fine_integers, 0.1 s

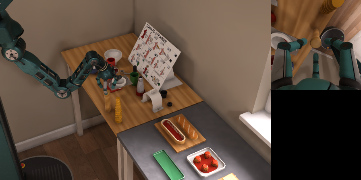R 527 -70 1033, 0 2 -100, -98 -18 0, 57, tips 0 -37 152, 32 18 152, -32 18 152. Base. Camera 218 -1660 2335, 22 74 -63, 96 -29 0
52680,-6973,103270,-24039,20058,225,5735,0,-3707,15215,3201,1848,15197,-3195,1845,15247,0,0,0

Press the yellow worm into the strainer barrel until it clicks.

52683,-6976,104462,-24050,20057,251,5756,0,-3658,15204,3174,1797,15192,-3177,1857,15241,4,0,4
